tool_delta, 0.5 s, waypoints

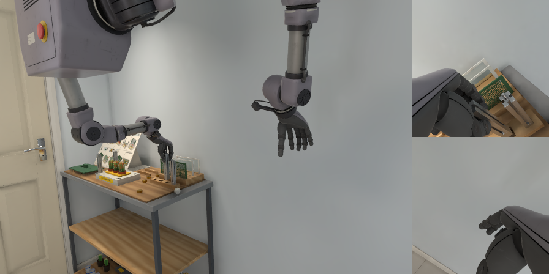R 265 173 838, 0 100 0, 65 0 76, 96, tips 15 -12 123, 26 105 124, 5 106 125, -16 106 122, -40 102 103. L -217 300 1323, 0 100 0, -66 0 -75, 14, tips 15 -33 124, 22 -62 125, 5 -61 125, -11 -40 60, -27 -38 55. Base. Camera 453, -1 14 99, 100 4 0

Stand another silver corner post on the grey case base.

L500500496500500500486t503478492i499513496m500510496r500498496l500499497 B500500500
